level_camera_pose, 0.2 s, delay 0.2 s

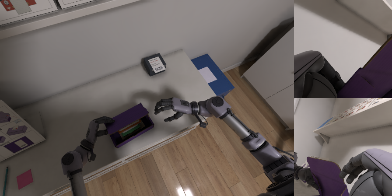R 71 658 211, -77 60 -22, -64 -70 33, 63, tips 15 8 125, 24 86 125, 5 86 125, -14 86 122, -35 82 111. L -177 709 196, 76 42 50, 23 55 -80, 2, tips 16 -30 124, 20 -47 125, 5 -47 125, -11 -46 121, -28 -48 110. Base. Camera 1662, 0 91 42, 100 0 0
R518664303423560478436430533063t500500500i500500500m500500500r500500500l500500500 L456677299576542550523555420002t500500500i500500500m500500500r500500500l500500500 B500500500

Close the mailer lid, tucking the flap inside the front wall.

R514657304414549484451428549063i500501500l499504499 L457682295571537560515575435000t503469487i499518491m500510495r500502499
